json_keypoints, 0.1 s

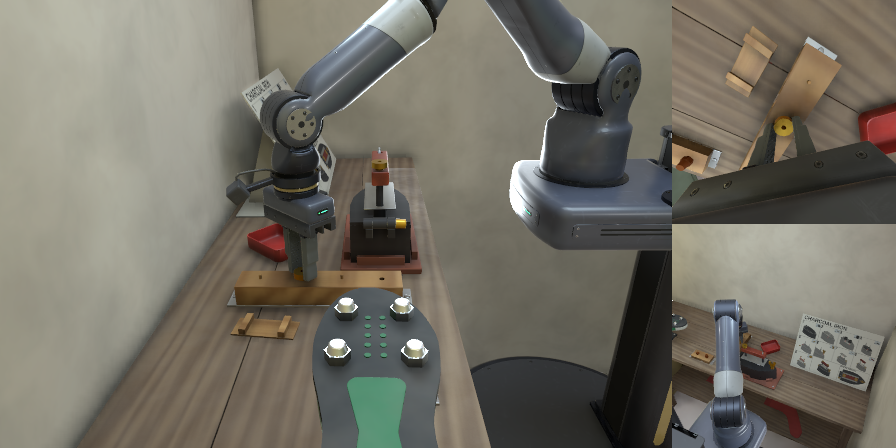R 558 276 55, 0 0 -100, 71 -71 0, 26. Base. Camera 452 925 412, 7 -91 -40, -100 -7 -4
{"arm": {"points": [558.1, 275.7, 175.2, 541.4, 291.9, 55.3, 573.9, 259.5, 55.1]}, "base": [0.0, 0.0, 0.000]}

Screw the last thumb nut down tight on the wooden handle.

{"arm": {"points": [558.5, 276.1, 180.7, 551.0, 283.3, 60.8, 565.2, 269.1, 60.7]}}
